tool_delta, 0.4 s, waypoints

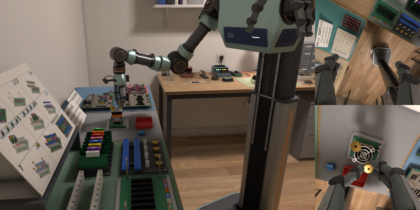R -184 412 1225, 0 100 0, -43 0 90, 12, tips 0 -15 146, 12 14 147, -12 15 146. L 271 31 625, 0 100 0, -48 0 88, 126, tips 0 75 145, 12 -74 147, -12 -74 147. Base. Camera 526, 0 33 94, 100 0 0

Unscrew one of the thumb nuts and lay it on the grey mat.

R498501500501500396488t500512496i500492497m500493498 L500500500 B500500500
